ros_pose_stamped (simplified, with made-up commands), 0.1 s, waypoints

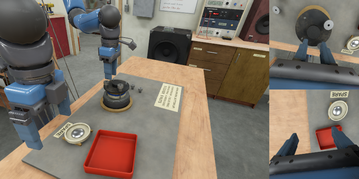R 438 -465 1029, 0 0 -100, 0 100 0, 94. L 468 -130 1009, 0 0 -100, -11 -99 0, 36. Base. Camera 655 -673 1287, -12 84 -52, 98 18 7
right_pose: {position: {x: 0.4384, y: -0.4649, z: 1.0286}, orientation: {x: 0.000, y: 1.000, z: -0.001, w: 0.001}}
right_gripper: {position: 0.0940}
left_pose: {position: {x: 0.4679, y: -0.1301, z: 1.0091}, orientation: {x: -0.998, y: 0.055, z: 0.001, w: 0.002}}
left_gripper: {position: 0.0364}
base: {forward: 0.0000, left: 0.0000, turn_left: 0.000}

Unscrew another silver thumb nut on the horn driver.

right_pose: {position: {x: 0.4384, y: -0.4647, z: 1.0287}, orientation: {x: 0.000, y: 1.000, z: -0.001, w: 0.001}}
left_pose: {position: {x: 0.4568, y: -0.1517, z: 1.0090}, orientation: {x: -0.963, y: 0.268, z: -0.001, w: 0.001}}
base: {forward: 0.0007, left: -0.0008, turn_left: 0.000}
